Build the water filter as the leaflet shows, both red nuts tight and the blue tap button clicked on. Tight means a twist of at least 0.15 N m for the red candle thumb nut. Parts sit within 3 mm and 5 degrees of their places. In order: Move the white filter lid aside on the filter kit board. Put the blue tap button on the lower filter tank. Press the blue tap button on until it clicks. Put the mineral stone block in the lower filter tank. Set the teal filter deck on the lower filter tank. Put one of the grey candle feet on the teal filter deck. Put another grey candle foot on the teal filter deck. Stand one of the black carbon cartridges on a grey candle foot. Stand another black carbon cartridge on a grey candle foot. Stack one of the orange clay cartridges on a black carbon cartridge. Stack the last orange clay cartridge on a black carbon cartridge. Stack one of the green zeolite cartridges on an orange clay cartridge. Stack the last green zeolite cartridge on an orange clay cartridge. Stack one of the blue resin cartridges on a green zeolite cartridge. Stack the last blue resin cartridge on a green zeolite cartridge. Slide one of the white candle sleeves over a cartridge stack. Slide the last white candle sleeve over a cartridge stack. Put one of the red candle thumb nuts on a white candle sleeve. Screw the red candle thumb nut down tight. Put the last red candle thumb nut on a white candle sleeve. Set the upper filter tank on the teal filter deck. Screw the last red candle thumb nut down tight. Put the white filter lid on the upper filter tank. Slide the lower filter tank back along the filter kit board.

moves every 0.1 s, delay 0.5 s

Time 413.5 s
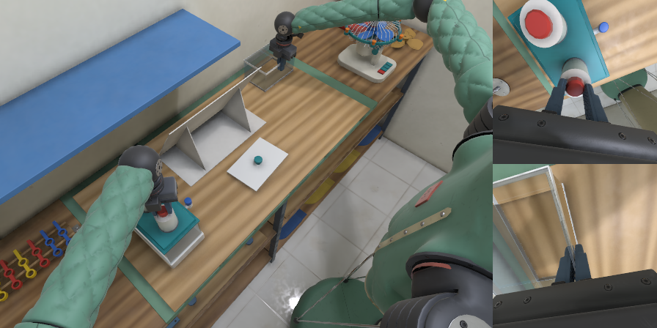C556 R539739538500600501572501431004e649638491 L445700344500600500599500515029e441619220

L501497498500496500500e498498507
L501497498500489500500e498498508
L501497498500475500500
L500498498500458500500e498502508
L500498499500446500500
L500499499500442500500e498500508
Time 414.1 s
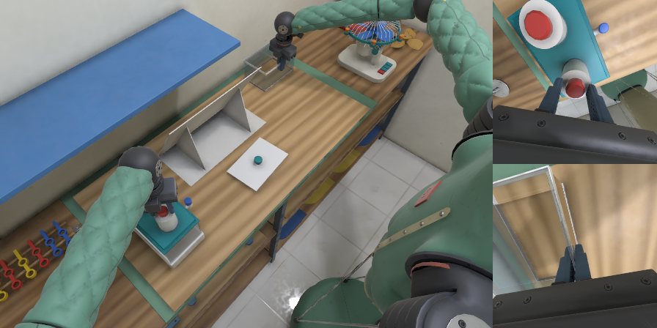C556 R539740538500600501572501431004e649638491 L444701344500600500599500515040e441619219

L501500498500444500500
L500498499500442500500e498500508
L500499499500442500500
L500499499500443500500e498499507
L501499498500443500500
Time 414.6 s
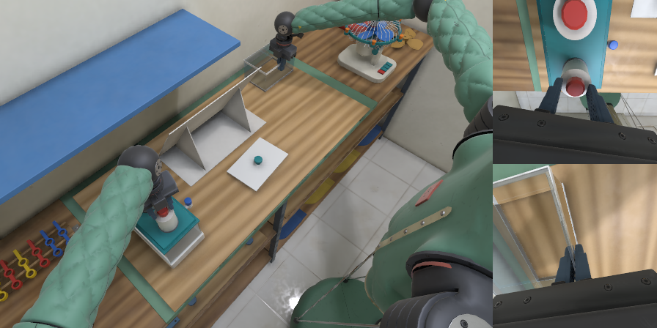C556 R539739538500600501572501431004e649638491 L445700344500600500576500566040e441618219

L501498498500443500500e498500508
L501499498500443500500
L500499499500442500500e498500508
L500500498500442500500
L500499499500442500500e498500508
